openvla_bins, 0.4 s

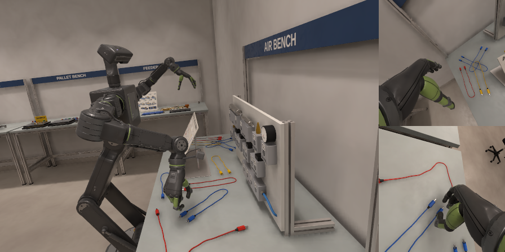R -13 289 841, 35 82 46, -46 58 -68, 16, tips 17 25 106, 17 69 108, 6 44 74, -10 40 66, -21 39 59. L -20 -283 1658, 10 96 25, -99 10 1, 96, tips 15 12 123, 21 -106 124, 4 -106 125, -13 -107 122, -28 -104 102. Base. Camera 554, -11 -96 -25

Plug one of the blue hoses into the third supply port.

139 131 133 146 205 164 43 128 128 128 128 128 128 128 128 128 128 128 128 128 128 128 128 128 128 128 128 128 255 128 128 128 128 128 128 128 128 128 128 128 128 128 128 128 128 128 128
